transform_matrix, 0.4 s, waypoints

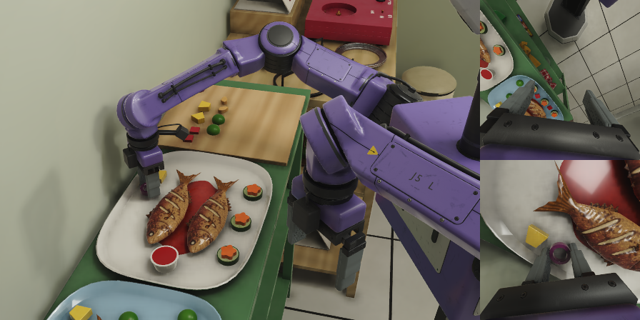R 598 -360 25, 0 0 -100, -31 95 0, 39. L 370 139 266, 0 0 -100, -37 93 0, 94. Base. Camera 589 638 844, -16 -78 -61, -98 21 0
right matrix: -0.952 -0.307 0.001 0.598 -0.307 0.952 -0.004 -0.360 0.000 -0.004 -1.000 0.025; gripper: 0.039
left matrix: -0.927 -0.375 0.002 0.370 -0.375 0.927 0.004 0.139 -0.004 0.003 -1.000 0.266; gripper: 0.094
base: 0.000 0.000 0.000

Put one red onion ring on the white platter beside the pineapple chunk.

right matrix: -0.952 -0.307 0.004 0.598 -0.307 0.952 -0.003 -0.361 -0.003 -0.004 -1.000 0.019; gripper: 0.038
left matrix: -0.927 -0.375 0.002 0.370 -0.375 0.927 0.004 0.139 -0.003 0.003 -1.000 0.266
